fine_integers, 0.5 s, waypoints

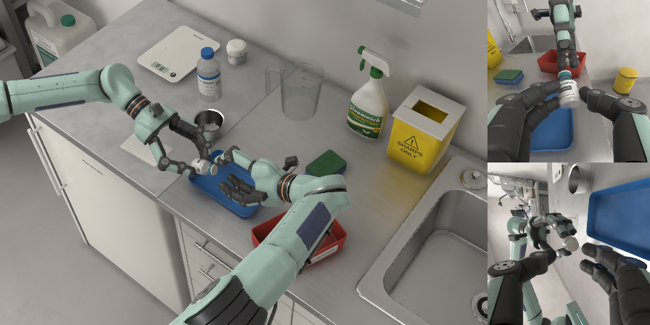R 732 -58 158, -4 91 -42, -4 -42 -91, 39, tips 0 -31 177, 15 30 179, -15 30 179. L 730 35 126, 0 -92 -39, -100 0 0, 27, tips 0 27 176, 15 -22 178, -15 -24 178. Camera 150 -604 1202, 47 40 -78, 63 -78 -2
73195,-5836,15813,-20035,170,612,3877,0,-3138,17674,1517,3003,17853,-1517,2975,17868,72980,3453,12650,15037,-14972,9920,2738,0,2694,17610,1517,-2217,17767,-1517,-2371,17825

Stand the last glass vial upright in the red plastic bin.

73683,-1723,13464,-19083,627,2692,3826,0,-3134,17680,1517,2993,17859,-1517,2965,17875,72989,3476,12652,15052,-14959,9902,1322,0,1606,17286,1517,-1501,17549,-1517,-1329,17495
